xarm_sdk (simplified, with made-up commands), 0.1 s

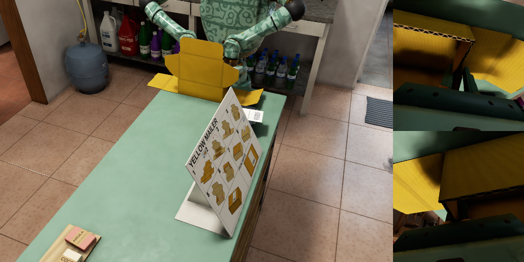R 535 -103 23, 43 2 -90, -5 100 0, 3. L 522 117 40, 26 -1 -96, 3 100 0, 22. Base. Camera 1843 490 950, -71 -28 -65, -37 93 1
right.set_servo_cartesian([534.7, -103.1, 23.4, 180.0, 25.5, -177.2])
right.set_gripper_position(20)
left.set_servo_cartesian([522.1, 116.6, 40.1, -180.0, 15.3, 178.5])
left.set_gripper_position(172)
base.move(0.0, 0.0, 0.0)

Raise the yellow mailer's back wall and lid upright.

right.set_servo_cartesian([536.0, -103.5, 20.8, 179.8, 25.9, -177.2])
right.set_gripper_position(0)
left.set_servo_cartesian([522.6, 116.7, 40.0, -179.6, 15.2, 178.7])
base.move(0.1, 0.0, 0.0)
